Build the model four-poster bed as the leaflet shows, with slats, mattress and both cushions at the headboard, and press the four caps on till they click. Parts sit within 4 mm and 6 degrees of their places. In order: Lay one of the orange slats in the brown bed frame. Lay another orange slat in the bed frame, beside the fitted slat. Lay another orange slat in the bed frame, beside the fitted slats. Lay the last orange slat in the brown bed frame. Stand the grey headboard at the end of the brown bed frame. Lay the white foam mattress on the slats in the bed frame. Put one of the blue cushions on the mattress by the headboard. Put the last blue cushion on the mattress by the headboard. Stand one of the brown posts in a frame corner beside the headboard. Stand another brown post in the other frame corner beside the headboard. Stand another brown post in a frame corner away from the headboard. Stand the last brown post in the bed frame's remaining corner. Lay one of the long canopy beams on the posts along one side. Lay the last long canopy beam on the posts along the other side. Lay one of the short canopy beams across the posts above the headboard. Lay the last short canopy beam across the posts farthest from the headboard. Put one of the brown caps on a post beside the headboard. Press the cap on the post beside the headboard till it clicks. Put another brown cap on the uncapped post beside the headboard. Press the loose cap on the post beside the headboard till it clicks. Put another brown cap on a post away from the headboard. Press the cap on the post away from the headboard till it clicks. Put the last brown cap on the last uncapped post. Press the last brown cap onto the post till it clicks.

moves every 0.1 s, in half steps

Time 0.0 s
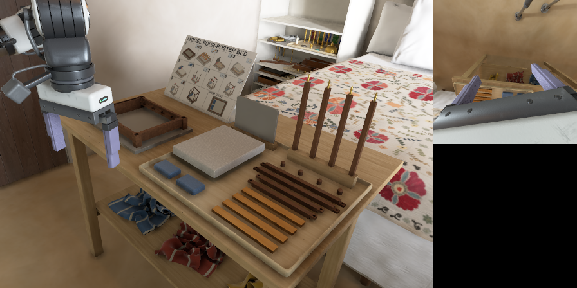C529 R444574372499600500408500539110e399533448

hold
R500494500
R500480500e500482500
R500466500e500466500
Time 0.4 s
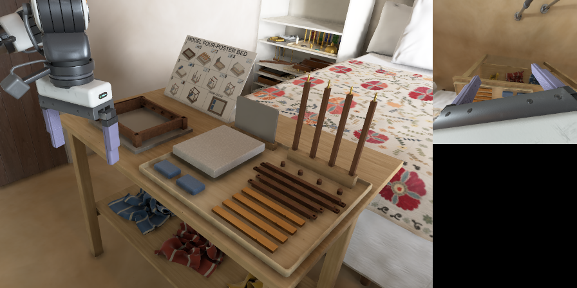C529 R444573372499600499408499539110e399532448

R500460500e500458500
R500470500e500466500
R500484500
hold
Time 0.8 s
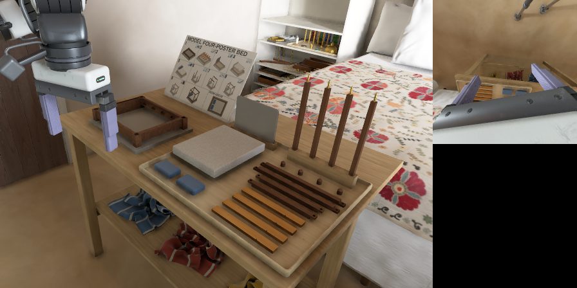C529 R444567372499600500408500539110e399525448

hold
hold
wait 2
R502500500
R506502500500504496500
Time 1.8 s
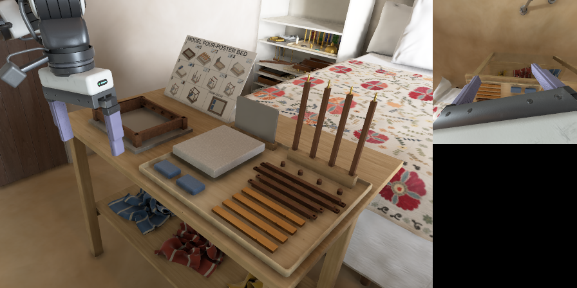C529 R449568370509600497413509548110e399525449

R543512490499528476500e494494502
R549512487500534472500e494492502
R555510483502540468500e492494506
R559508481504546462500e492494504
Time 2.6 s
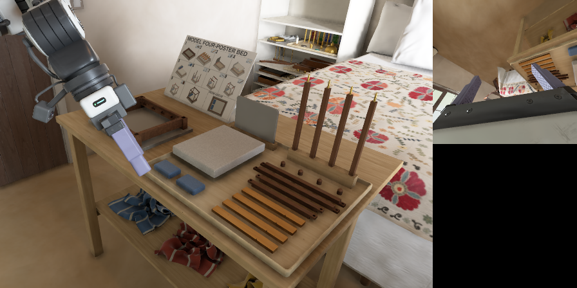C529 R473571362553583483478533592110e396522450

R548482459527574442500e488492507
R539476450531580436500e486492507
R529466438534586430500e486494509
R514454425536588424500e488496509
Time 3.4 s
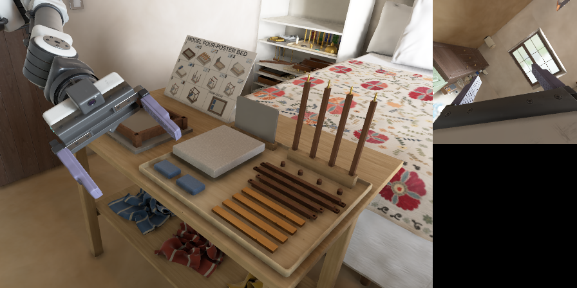C529 R476550333566528431573458553110e393520451

R427442418518574427500e504516504
R410464427522574429500e506516502
R397490442526574430500e504514502
R392514458528574432500e506516500
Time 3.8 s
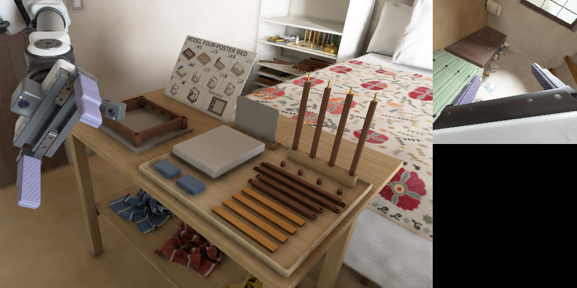C529 R461544320539516409562422513110e394522452

R388542474536576432500e506516502
R395562494539574436500e506514502
R409578515541568442500e506510498
R424592532545564445500e506512500
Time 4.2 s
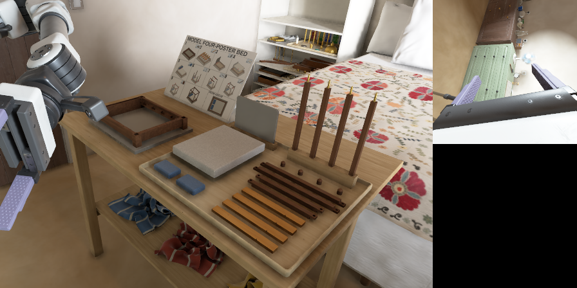C529 R437558319497536407509407464110e395524452

R439598549547562447500e506510498
R457600562549558453500e506510500
R474598576550552457500e506510498
R491590583550546461500e506508498
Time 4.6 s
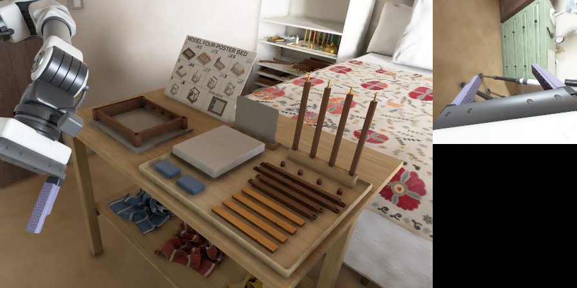C529 R429578332482569430461429441110e396527452

R505580588550542463500e506504496
R515570589550538467500e506504498
R523558591548534471500e506500496
R527546587545528475500e506502496
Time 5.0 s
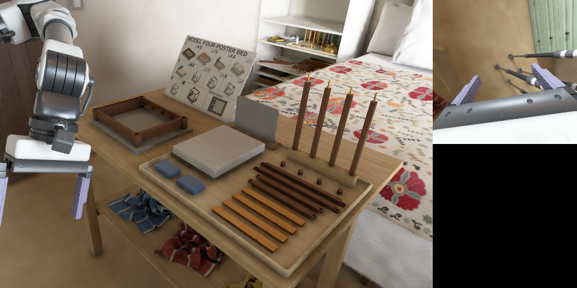C529 R432592351485591462432463437110e396528452

R530536580541524478500e504502498
R530526574537520480500e504504498
R530518566533516482500e504500496
R525512557529512486500e504502498
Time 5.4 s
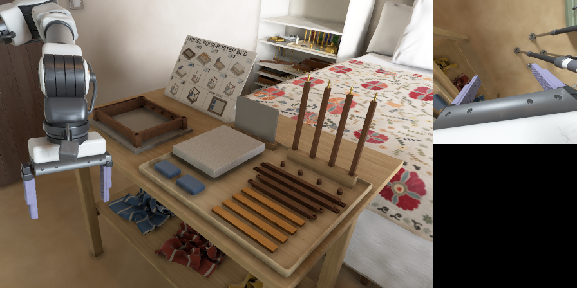C529 R438597366495599487420488441110e397529452

R523506545525508489500e504502498
R518504535520506491500e504502498
R513502525514506493500e502500498
R507500516
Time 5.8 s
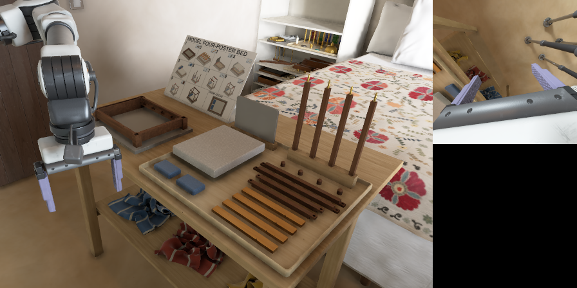C529 R441598372500600499417499444110e397529451

hold
R500500502502500500500
hold
hold
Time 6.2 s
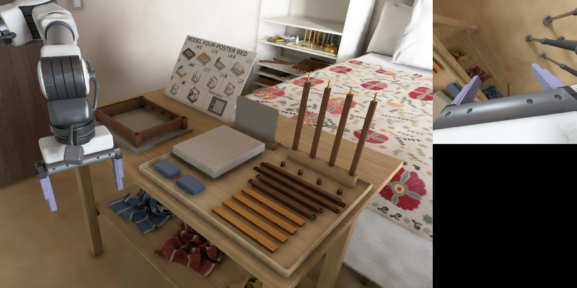C529 R441598373500600500417500444110e397529451

hold
B501498501
B502494502
B503489503
B504485505
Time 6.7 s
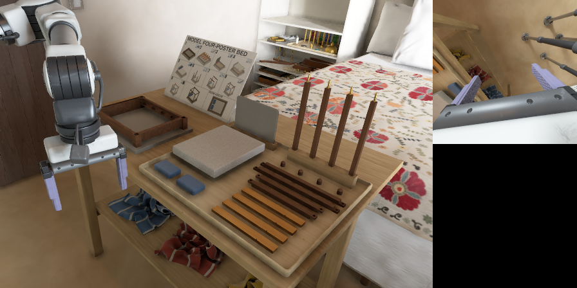C529 R444598373500600500417500444110e399529451

B505480507
B507476508
B508472509
B509468511
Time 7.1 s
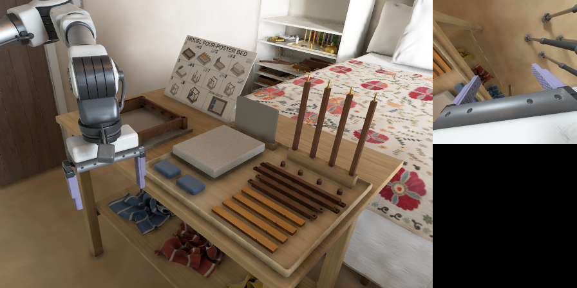C529 R454598375500600500419500442110e406529452

B510465512
B511462513
B511460513
B512457514
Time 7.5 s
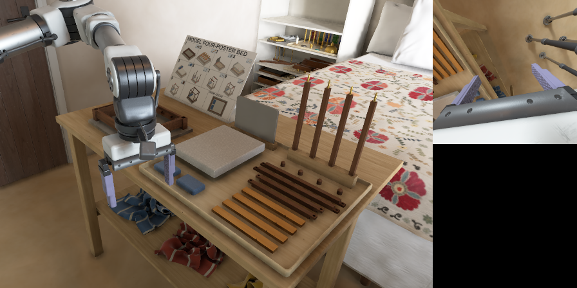C529 R468598378500600500421500439110e417529453

B512456515
B513455515
B513455515
B513454515
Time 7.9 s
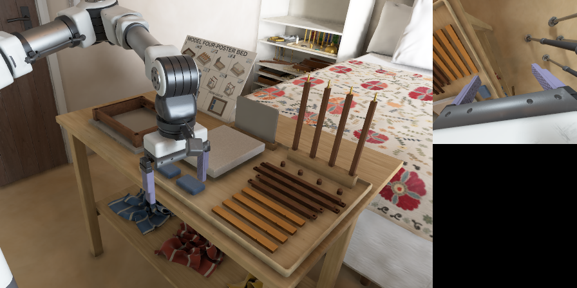C529 R485598382500600500424500435110e431529455

B513455516
B513456515
B512457515
B511459514
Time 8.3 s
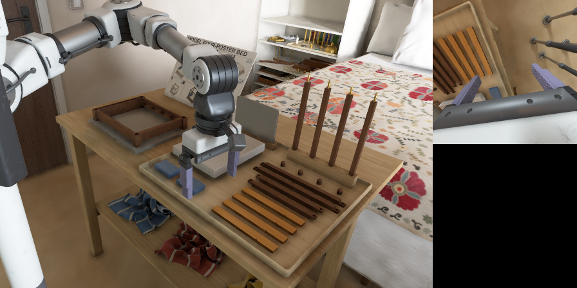C529 R502598387500600500427500432110e444529458

B511461513
B510464512
B509467511
B508471510
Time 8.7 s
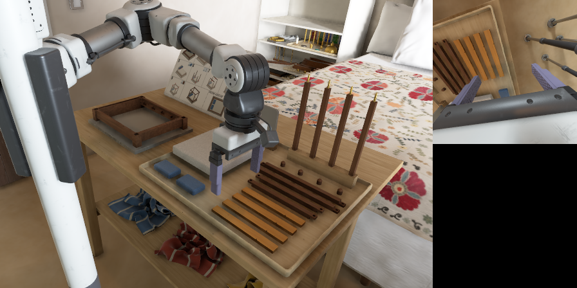C529 R515598392500600500429500430110e455529460

B507475508
B506479507
B505483506
B504488504
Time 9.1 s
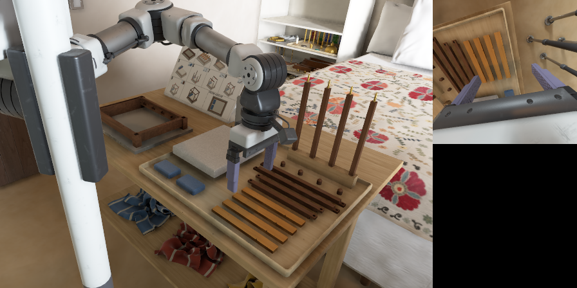C529 R521598394500600500430500428110e462529462

B502493502
hold
hold
hold
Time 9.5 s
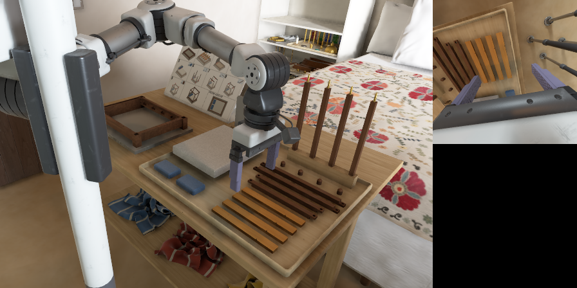C529 R523598395500600500431500428110e463529462

hold
R500504500
R502528500
R504556500500498500460
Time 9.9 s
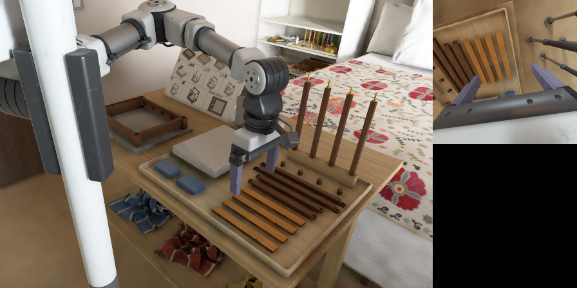C529 R523600395500600500430500428110e464530462

R508588500500498500460
R510602499500498500460
R506588500
R504560502500498500500
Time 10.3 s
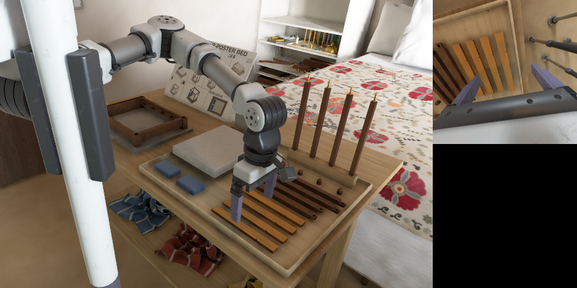C529 R524620395499600500432500427102e467539462

R502534500
R502518500500500500460
R502508500500500500460
R500502500500500500464
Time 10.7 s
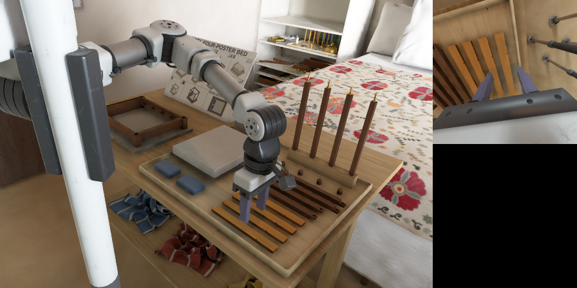C529 R525624395499600500432500427044e468542461

hold
hold
R500524500
R500548500
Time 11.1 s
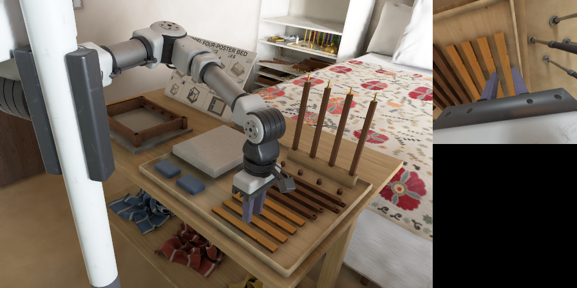C529 R524627395499600500432500427030e468543461

R500560500
R500558500
R498546500
R498528500
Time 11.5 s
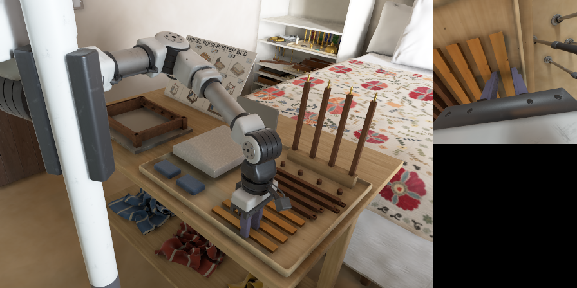C529 R524637395499600500432500427030e470549461

R500512500
R502504500
hold
R500500500500500500481
hold
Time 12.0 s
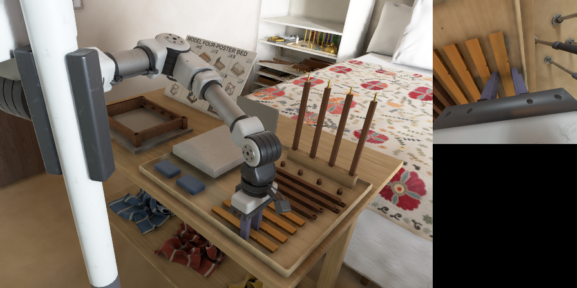C529 R524638395499600500432500427030e470550460

hold
hold
hold
hold
R498476504
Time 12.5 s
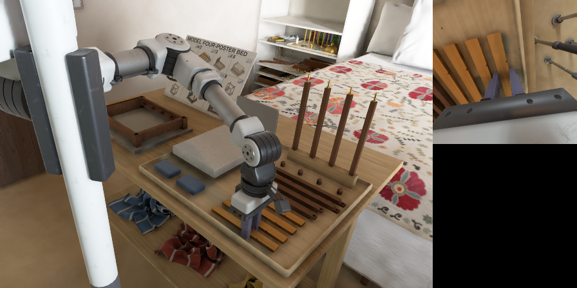C529 R524638395499600500432500427021e470550461

R491454513498496500500
R470446540498488500500
R450456569498480500500
R435466592496474500500
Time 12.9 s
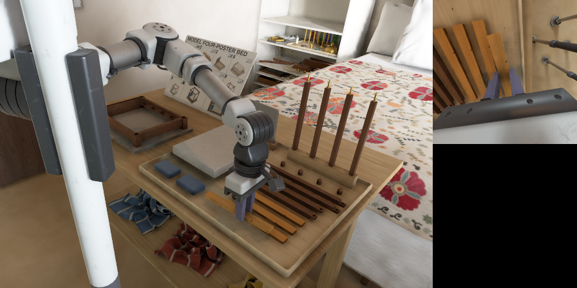C529 R521630400500600500436499423021e460544466

R428472602496470502500
R426476606496470502500
R426478606496470500500
R426480604496468500500
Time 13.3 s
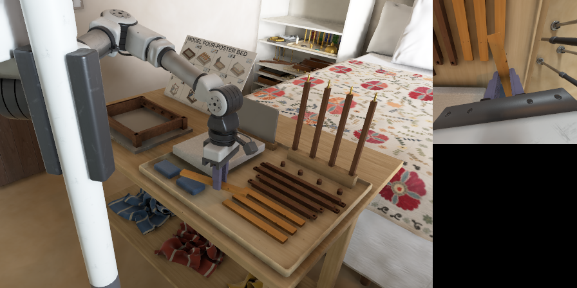C529 R504623424500600496456496410021e431538473

R424482604496468502500
R424486606496470502500
R426490606496470500500
R426492606496470500500e386496474
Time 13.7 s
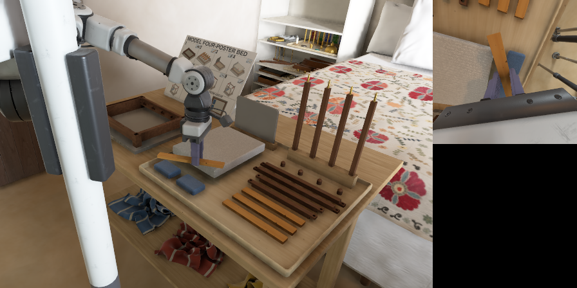C529 R490621443501600493474493404021e404535471

R426492608496470500500e400502471
R426492608496468500500
R426492606496468500500
R426496606496470502500
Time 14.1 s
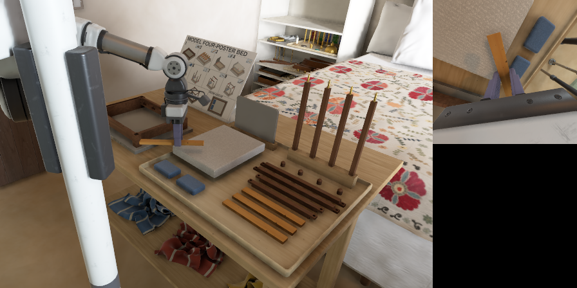C529 R473619468504599490499490401021e384535465

R426496606496470502500
R426498606496468500500
R426498608496468500500
R426500608496470500500
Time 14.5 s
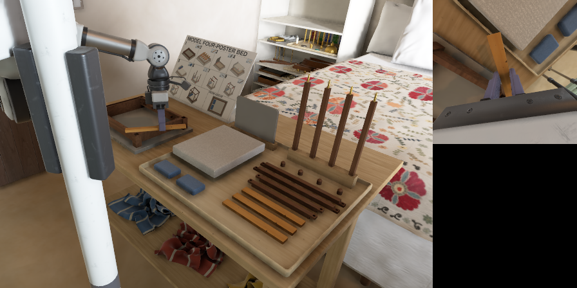C529 R457618490506599487521486403021e375536460

R426500608496470500500
R426500608498468500500
R426500608498468500500
R426502606496470500500
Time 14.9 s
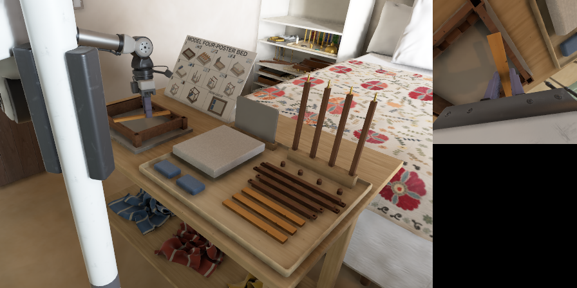C529 R442618512509599486542483411021e373539459

R428502606496470500500
R428500608496470500500
R428500608498470502500
R433500600498470502500
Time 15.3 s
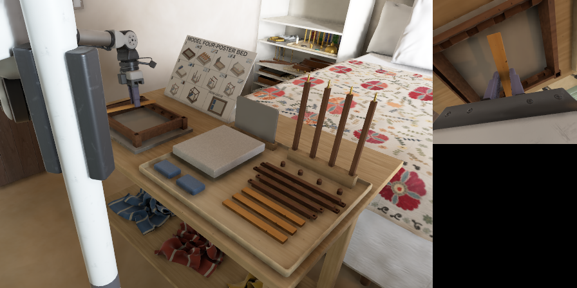C529 R428618531512598484558480421021e380544463

R439502594498474500500
R456508571498480500500
R474518541500488502500
R491520519
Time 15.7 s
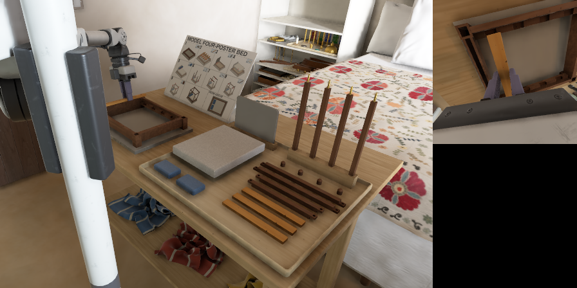C529 R417620548515598484571478433021e393549469

R496516508
R502508502500500500500
R502504500
R502500500
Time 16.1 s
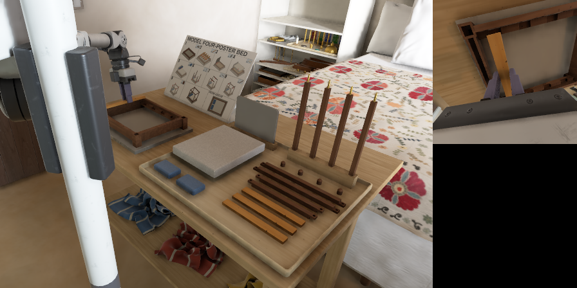C529 R416623549514598485572479433021e394551470

hold
hold
R502494502
R504488502
R508492502
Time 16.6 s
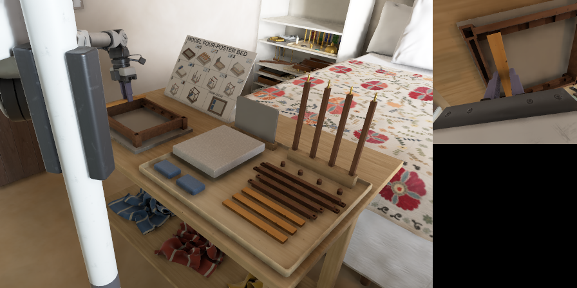C529 R417621550514598485572479433021e395550470

R510504501500502498500
R508512502
R506510502
hold
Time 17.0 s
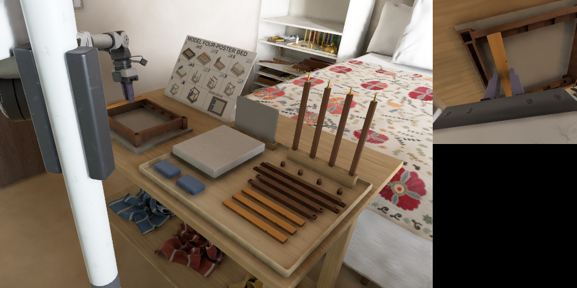C529 R418623550515598484571479433021e396551470

R502502500
hold
hold
R500512500
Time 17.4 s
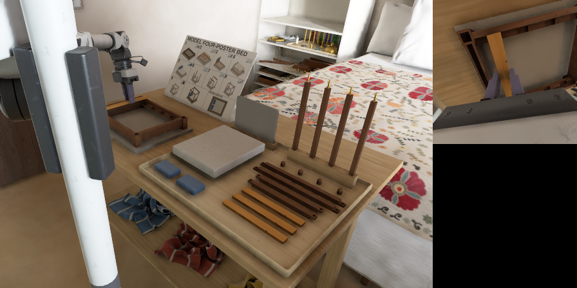C529 R418623550515598485571479433021e397552470

R500524500500502500500
R500528500
R500520500
R496510502
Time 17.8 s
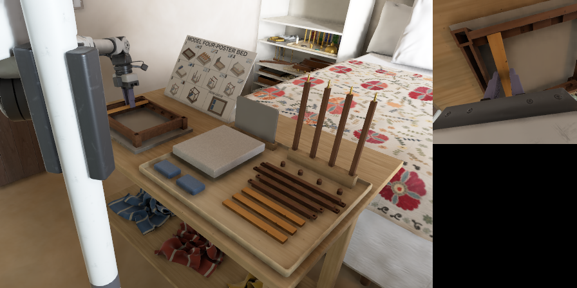C529 R418628550515598484570479432021e398554471

R494506504502500502500
R496506504509500510500
R496508504515500517500
R498508500519500519500
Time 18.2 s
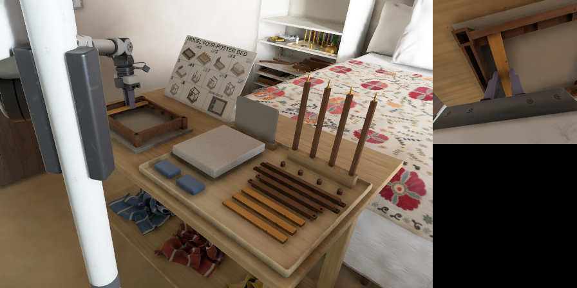C529 R418629550507599491572489431021e395553470

R500510500519502519500
R500506500513502513500
R500502500
hold
